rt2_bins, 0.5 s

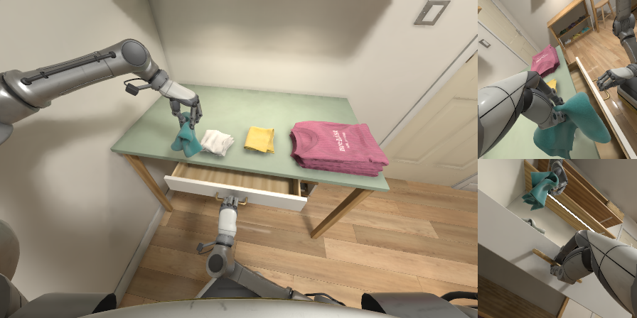R 461 38 681, 85 -15 -50, 49 -8 87, 0, tips 18 45 133, 22 54 134, 6 52 133, -11 56 130. L 617 173 962, 0 0 -100, -2 100 0, 7, tips 16 -33 135, 26 -55 136, 1 -56 137, -12 -52 132. Base. Head 0 49. Camera 134 2 1329, 66 0 -76, 0 -100 0

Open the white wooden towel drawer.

0 100 133 127 128 128 128 255 128 128 129 128 128 128 128 128 128 128 127 128 128 128 128 128 128 128 255 128 128 128 128 128 128 128 128 128 128 128 128 128 128 128 128 128
